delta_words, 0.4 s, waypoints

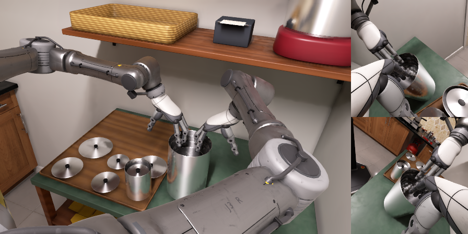R 158 511 635, 14 99 -6, -92 15 37, 104, tips 9 -10 133, 25 112 135, 6 113 135, -11 113 131. L -13 511 703, -13 99 6, -92 -14 37, 104, tips 9 10 133, 25 -112 135, 7 -112 136, -12 -113 131. Base. Camera 733, 3 52 85, 100 -5 0

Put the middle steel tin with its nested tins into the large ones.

R up 29 tipaway 0 close 1t500500500i500500500m500500500r500500500 L left 1 up 29 tipaway 0t500500500i500500500m500501500r500499501 B500500500
